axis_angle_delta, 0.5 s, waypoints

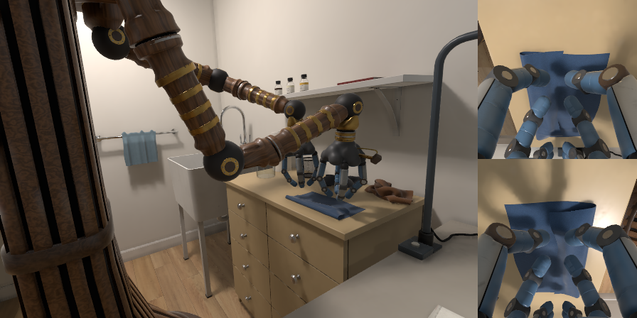R 659 -272 214, 0 11 -99, -69 72 8, 35, tips 0 -27 179, 27 0 179, 0 27 179, -27 0 179. L 662 -97 214, -1 -11 -99, 72 69 -8, 34, tips 0 27 179, 27 0 179, 0 -27 179, -27 0 179. Base. Camera 0 -781 494, 48 86 -18, 86 -50 -7

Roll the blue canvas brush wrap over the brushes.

right position: 0.3 1.2 -0.2; rotation: -0.83 -0.02 0.55 1.8; gripper: 4.4; thumb: 0.0 -0.4 0.0; index: 0.5 0.0 0.0; middle: 0.0 0.5 0.0; ring: -0.5 0.0 0.0
left position: 0.2 1.2 -0.1; rotation: -0.99 -0.13 0.09 5.9; gripper: 8.6; thumb: 0.0 2.8 0.0; index: 2.8 0.0 0.0; middle: 0.0 -2.8 0.0; ring: -2.8 0.0 0.0
base: 0.0 0.0 0.0
